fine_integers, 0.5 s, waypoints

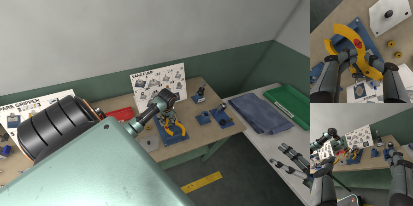R 600 -177 1147, 16 97 -16, 92 -21 -33, 126, tips 0 -75 146, 12 74 147, -12 74 147. L 449 305 995, 3 -4 -100, -48 88 -5, 13, tips 0 14 144, 12 -15 146, -12 -16 146. Base. Head 46 51. Camera 108 54 1701, 44 46 -77, 72 -70 0
60016,-17719,114681,-15838,-9390,-10125,12610,0,-7488,14559,1152,7362,14674,-1151,7362,14674,44929,30537,99546,-7746,30263,-746,1268,0,1426,14410,1151,-1525,14590,-1151,-1579,14602,0,0,0,7989,8834

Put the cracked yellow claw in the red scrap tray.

59985,-17618,114724,-15841,-9401,-10136,12610,0,-7487,14559,1151,7360,14675,-1152,7360,14675,39350,42191,100757,-15340,27224,-538,0,0,-1665,12482,1151,1134,13231,-1152,1075,13327,7,-3,-4,7987,8834
